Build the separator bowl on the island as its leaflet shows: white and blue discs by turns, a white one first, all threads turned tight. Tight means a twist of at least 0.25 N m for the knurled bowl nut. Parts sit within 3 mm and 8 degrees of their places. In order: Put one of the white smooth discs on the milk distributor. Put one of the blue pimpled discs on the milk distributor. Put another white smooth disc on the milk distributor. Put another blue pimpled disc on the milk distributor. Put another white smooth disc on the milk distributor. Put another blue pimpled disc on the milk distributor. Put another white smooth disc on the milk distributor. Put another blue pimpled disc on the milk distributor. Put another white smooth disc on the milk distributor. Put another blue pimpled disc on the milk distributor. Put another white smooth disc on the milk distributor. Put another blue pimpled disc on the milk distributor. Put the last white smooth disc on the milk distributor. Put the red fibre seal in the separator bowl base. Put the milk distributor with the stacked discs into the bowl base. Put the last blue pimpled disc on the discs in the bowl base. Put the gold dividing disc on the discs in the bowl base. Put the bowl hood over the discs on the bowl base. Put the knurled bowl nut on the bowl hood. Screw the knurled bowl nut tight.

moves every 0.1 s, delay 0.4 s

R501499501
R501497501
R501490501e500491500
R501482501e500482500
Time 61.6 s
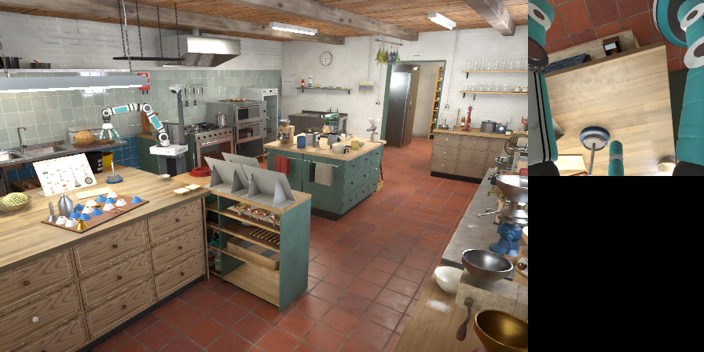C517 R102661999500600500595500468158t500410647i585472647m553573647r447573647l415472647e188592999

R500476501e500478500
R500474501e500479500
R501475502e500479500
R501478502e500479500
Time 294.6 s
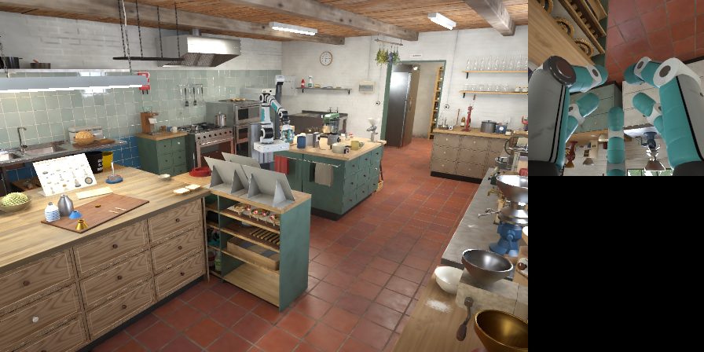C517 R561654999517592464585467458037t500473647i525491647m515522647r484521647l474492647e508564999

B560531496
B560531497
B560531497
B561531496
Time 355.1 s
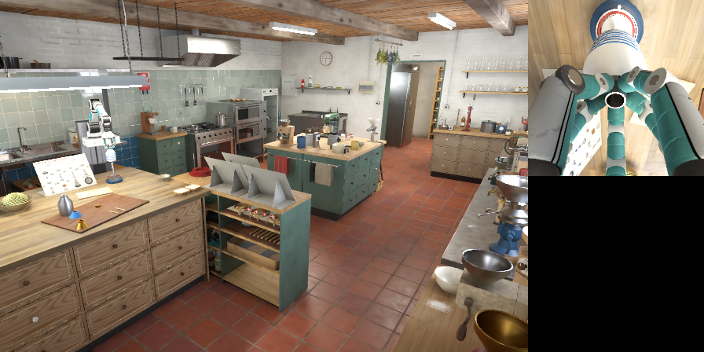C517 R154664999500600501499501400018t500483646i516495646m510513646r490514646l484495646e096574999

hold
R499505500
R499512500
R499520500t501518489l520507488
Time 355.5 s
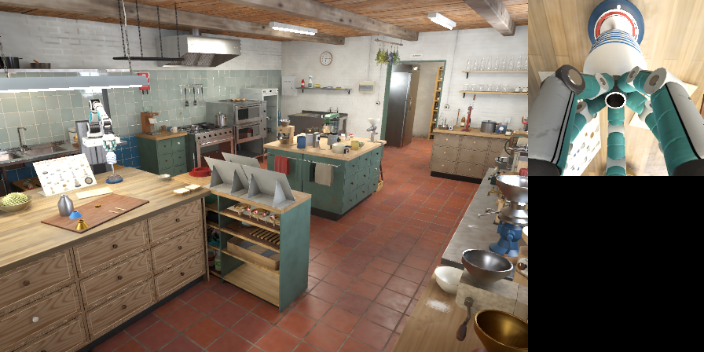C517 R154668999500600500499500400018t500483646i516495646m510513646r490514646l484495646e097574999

R498526501
R498532501
R499534500
R499536501
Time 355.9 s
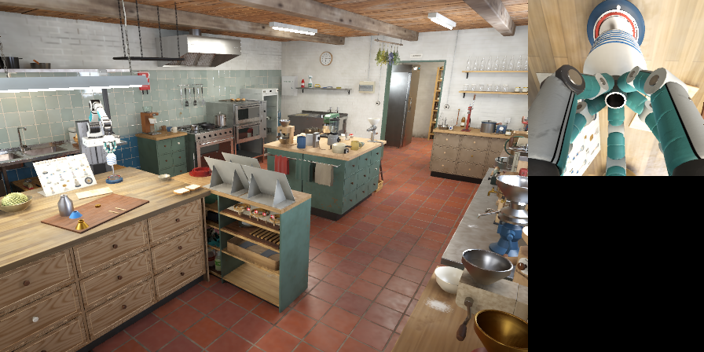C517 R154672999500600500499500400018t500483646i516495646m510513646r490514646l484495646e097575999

R499535501
R498528501
R498520501
R499514501
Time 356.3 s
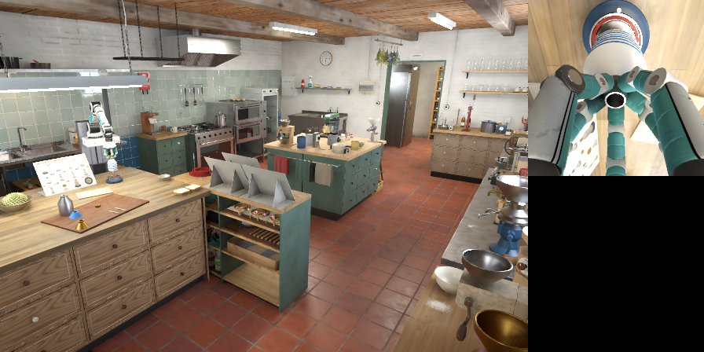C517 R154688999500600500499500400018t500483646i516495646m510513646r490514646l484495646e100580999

R499511501
R499505501
hold
hold
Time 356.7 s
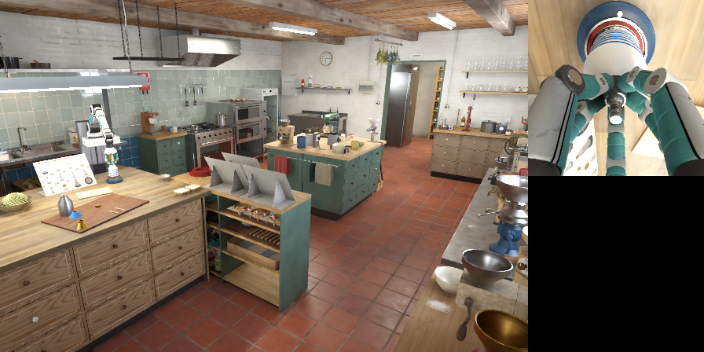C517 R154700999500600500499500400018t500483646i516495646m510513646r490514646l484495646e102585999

R499501500t501509495i490502495m493491494r505490494l510504494
Rt500499500i499500500m500499500r500499500l501500500
R499501501i501500500m500501500r500501500l499500500
Rm501500500
Rt500500499i501500500m501501500r500500499
Rt500499500i501499500r499500500l499500500
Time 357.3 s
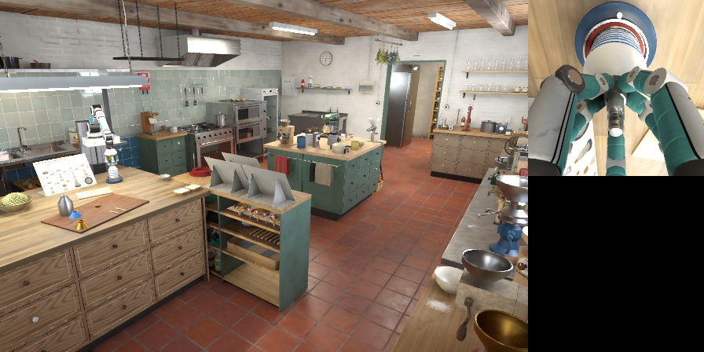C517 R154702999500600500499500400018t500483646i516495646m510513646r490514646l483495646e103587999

Rt500495500i506498500m503504499r497504500l495498500
Rt500491500i511496500m505507499r494507500l491497500
Rt500493500i512496500m504507500r494508500l490496500
Ri506498501r497504501l491497501
Ri501499501l498499501
Rr501499500
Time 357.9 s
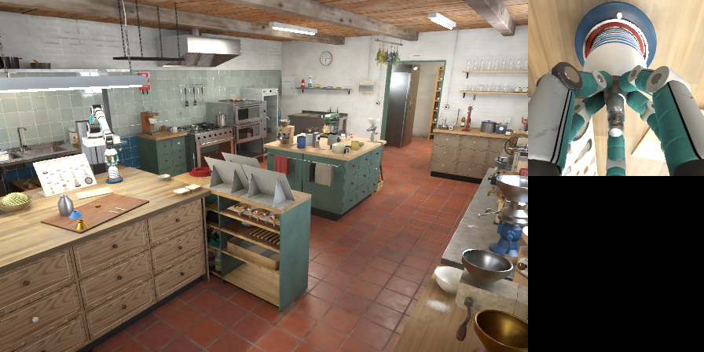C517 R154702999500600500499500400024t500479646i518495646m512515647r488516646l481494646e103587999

R498492500i498500500r501499500l502501500
R498479500
R499465500
R499456501l501500500
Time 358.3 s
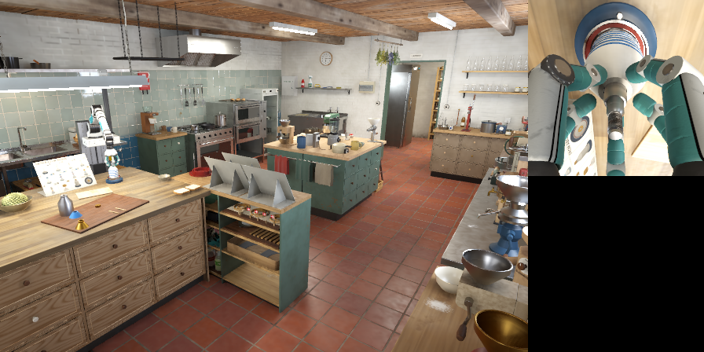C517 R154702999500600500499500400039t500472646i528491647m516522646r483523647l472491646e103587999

R497455505499497500500
R494459510498493500500
R490467517496487500500
R487476523494481500500
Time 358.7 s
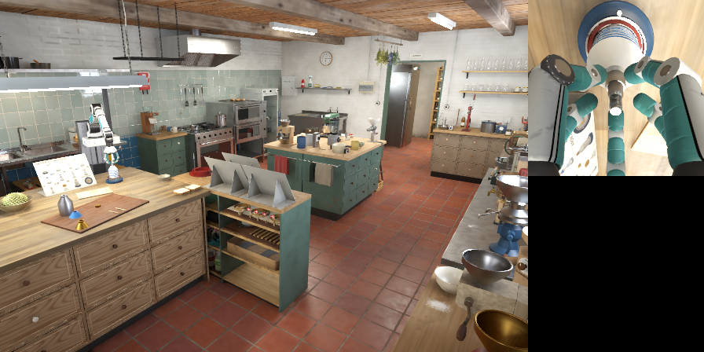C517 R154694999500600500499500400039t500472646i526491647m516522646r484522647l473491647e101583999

R485482527493477500500
R484484528492476500500
R484484528492476500500
R485484528493476500500
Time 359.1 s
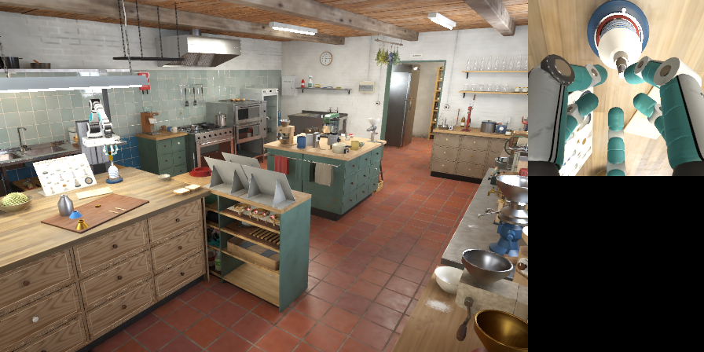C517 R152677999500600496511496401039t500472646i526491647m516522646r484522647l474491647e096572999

R484485528493476500500
R484485528493477499500
R485485526493479499500
R488488521495483500500
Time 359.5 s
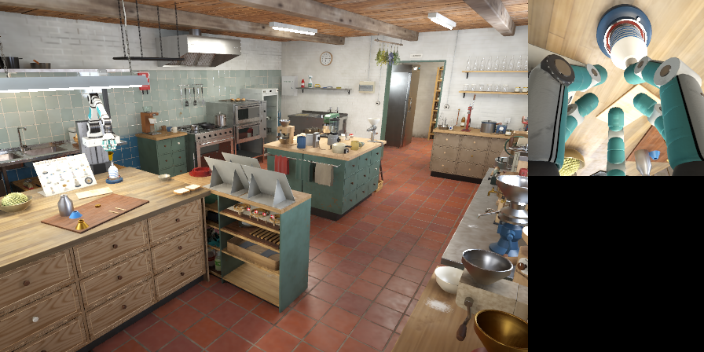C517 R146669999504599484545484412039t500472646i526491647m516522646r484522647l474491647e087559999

R492493513497489501500
R496497505
R498499501500499500500
R499499500
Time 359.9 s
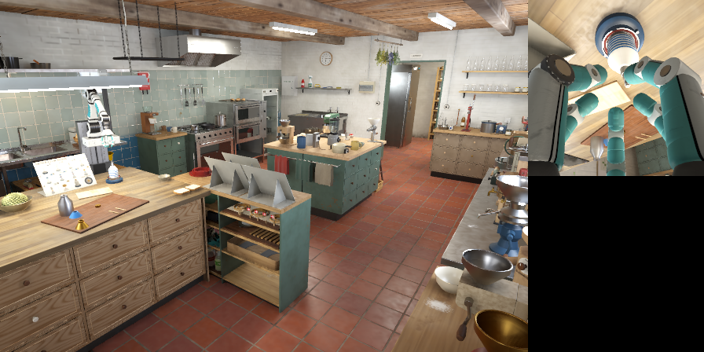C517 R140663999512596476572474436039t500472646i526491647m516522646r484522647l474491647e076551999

hold
hold
Ri501500500l499500500
Rt500491504i513496504m506507503r495507503l488496504
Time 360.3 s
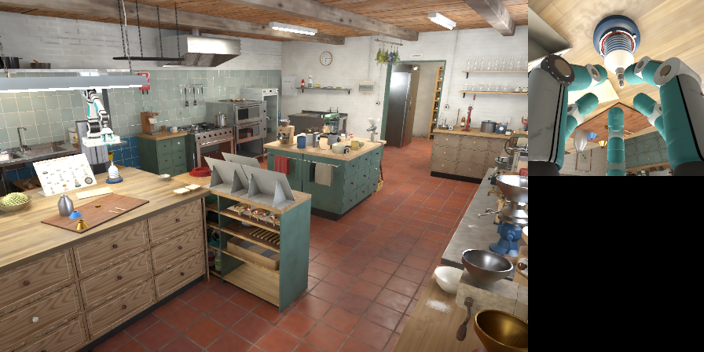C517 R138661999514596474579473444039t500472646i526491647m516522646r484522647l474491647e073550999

Rt500474506i543487505m517524506r483524506l461488505
Rt500454504i565479495m529540503r472539503l439480497
Rt500450497i563480485m530542497r472539497l434479484
Ri547485478m521529494r478530494
Rt500481495i525492484m511515495l478493488
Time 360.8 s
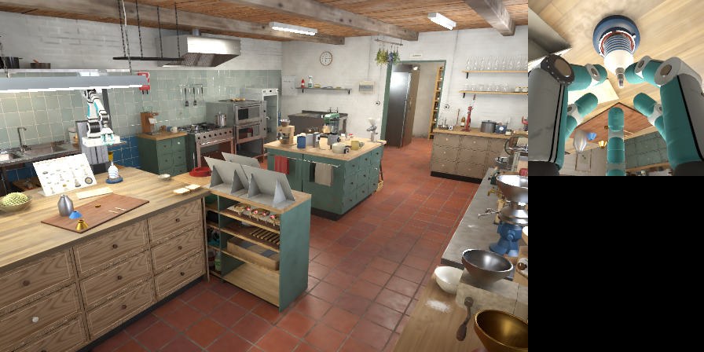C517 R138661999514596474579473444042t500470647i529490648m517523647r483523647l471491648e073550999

Ri514495489l488496491
Ri506498496l490497492
R498499501500499500500t500506500i503499497m500499500r501499500
R494496507498494500500t500512500m497496500r503496500
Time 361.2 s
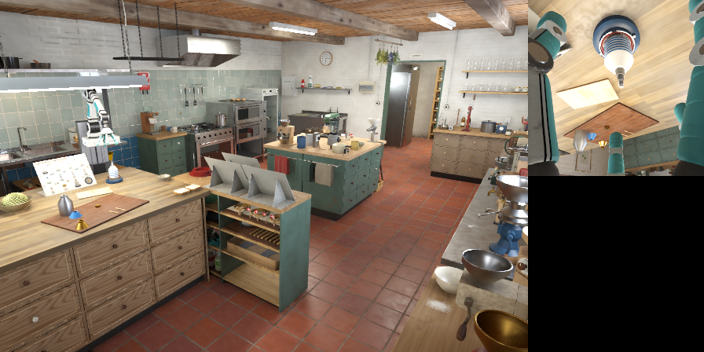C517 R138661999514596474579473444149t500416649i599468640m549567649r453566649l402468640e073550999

R490491515496488499500t500512500m495493500r505493500
R487487522494482499500t500509499m494492499r506492499
R485485525493479500500t500507499m494492499r506492499
R486487523494481500500t500505500m494492500r506492500
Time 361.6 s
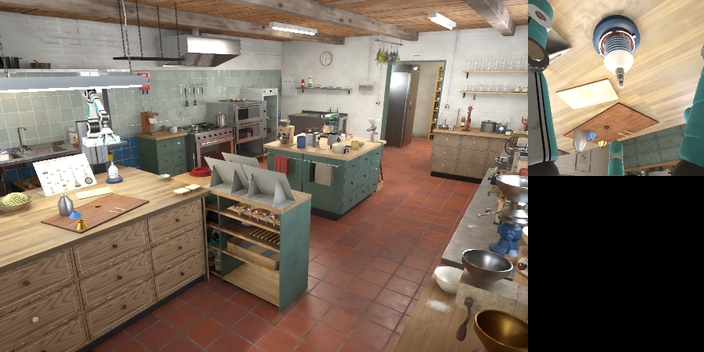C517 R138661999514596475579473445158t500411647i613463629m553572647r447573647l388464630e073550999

R490491517495485499500t500505500m494492500r506492500
R494495509498492500500t500505500m494491500r506491500
R498498502500498500500t500506500m493491500r506491500
Rt500507500m493491500r506491500
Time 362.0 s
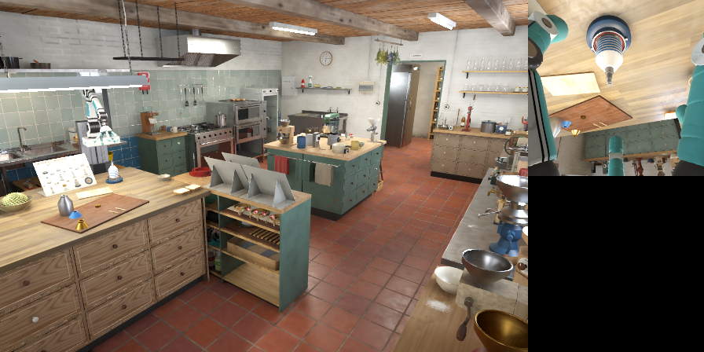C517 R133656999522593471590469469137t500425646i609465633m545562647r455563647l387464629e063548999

Rt500507500m493491500r507491500
Rt500507500m493491500r507491500
Rt500508500m493490500r507491500
Rt500508500m493490500r507490500 B499501501
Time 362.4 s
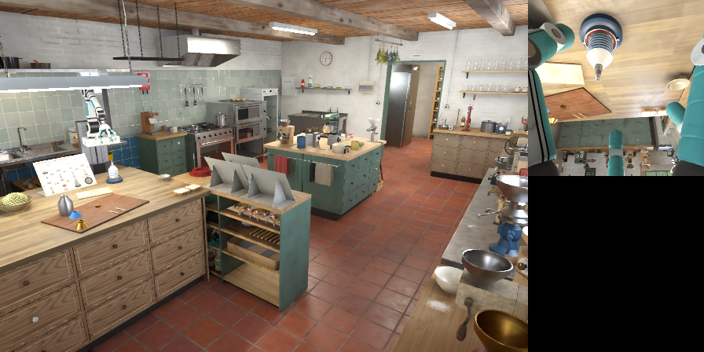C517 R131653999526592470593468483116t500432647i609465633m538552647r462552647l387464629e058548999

Rt500508500m493490500r507490500 B497505504
Rt500509500m493490500r507490500 B494511510
Rt500510500m493491500r507490500 B490517517
Rt500511500m493491500r507491500 B486523522
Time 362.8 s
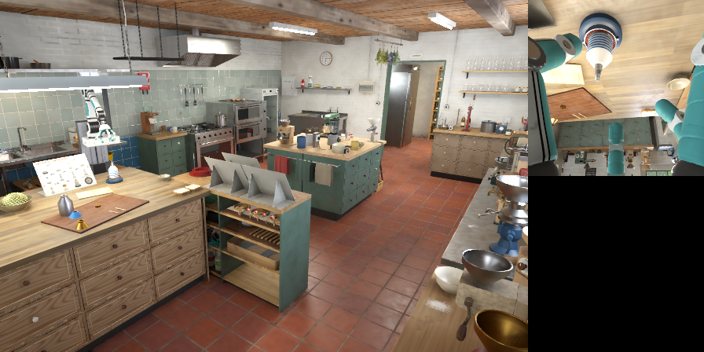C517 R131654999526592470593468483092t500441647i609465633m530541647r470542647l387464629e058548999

R499499503t500511500m493491500r507491500 B483528527
Rt500511500m493490500r507491500 B480533532
Rt500511500m493490500r507490500 B478537536
Rt500511500m497495499r504495499 B476540539
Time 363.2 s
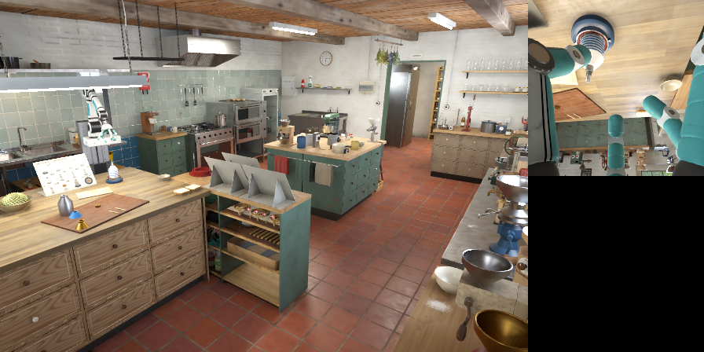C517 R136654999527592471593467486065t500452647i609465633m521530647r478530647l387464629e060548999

Rt500511500m497496499r503495499 B474542542
Rt500511500 B473544543
Rt500501499 B472545544
Rt500505497i503499498m496494497r504494497l502500502 B472544544
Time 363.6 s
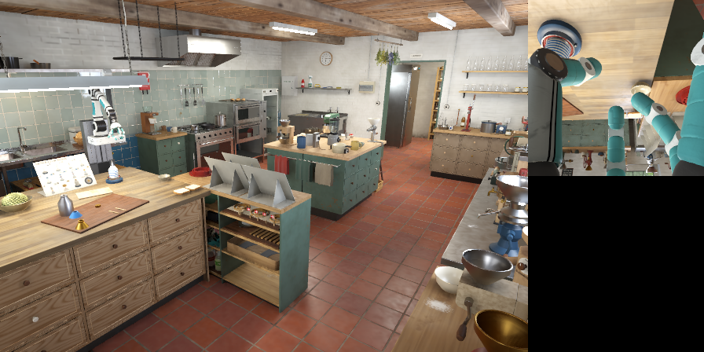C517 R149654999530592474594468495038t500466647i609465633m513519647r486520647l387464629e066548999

Rt500503500i504499496m500499500r501499500l501500500 B473543542
Rt500503501 B475541540
Rt500502501 B477538537
Rt500503498i501500500m498498499r502498499l499500500 B479534534
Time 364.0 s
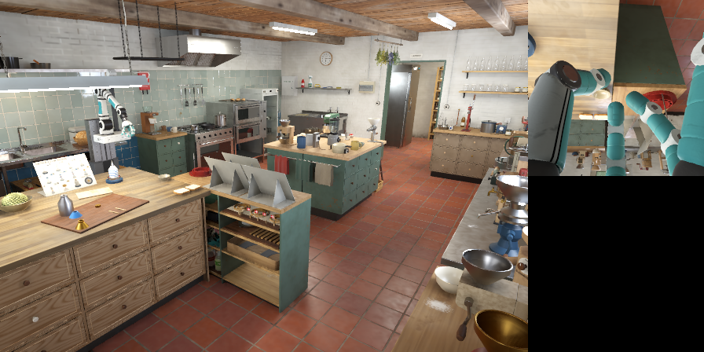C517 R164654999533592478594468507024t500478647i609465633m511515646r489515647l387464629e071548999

Rt500501500i501500499m500501500r499501500l499499499 B482530529
Rm501501501 B485525524
Rt500500501 B489519519
Rm501501501 B493513513
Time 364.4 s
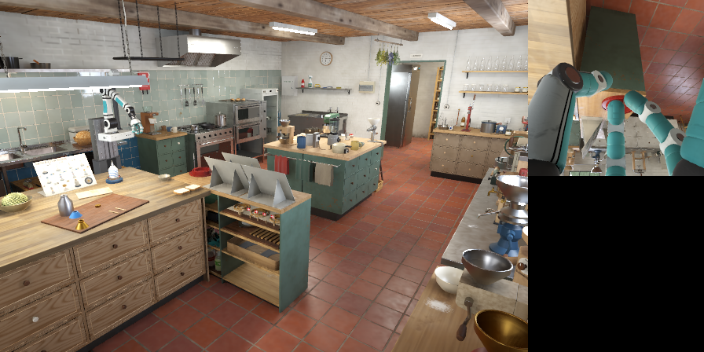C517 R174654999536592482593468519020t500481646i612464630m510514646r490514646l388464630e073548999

B496507507
hold
B503501499
B506504498
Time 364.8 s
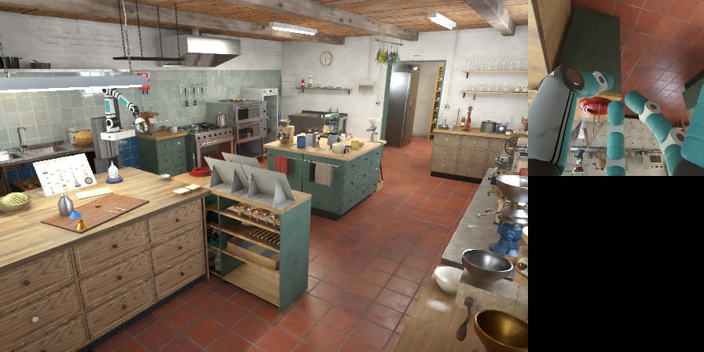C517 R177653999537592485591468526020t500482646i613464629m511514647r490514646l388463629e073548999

B508507497
B511509496
B514511495
B516512494
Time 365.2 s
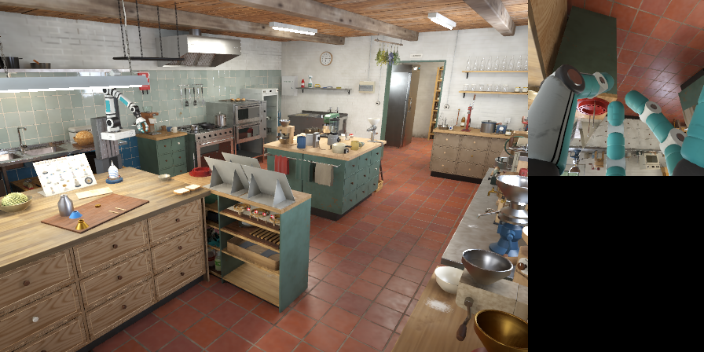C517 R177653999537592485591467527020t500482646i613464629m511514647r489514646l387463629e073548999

B518514494
B521517493
B524519492
B526521491
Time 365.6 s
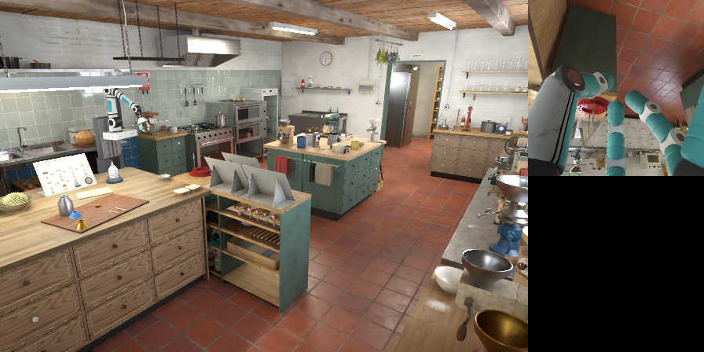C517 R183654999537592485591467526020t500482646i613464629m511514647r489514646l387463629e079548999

B529522490
B531524489
B534526488
B536528488
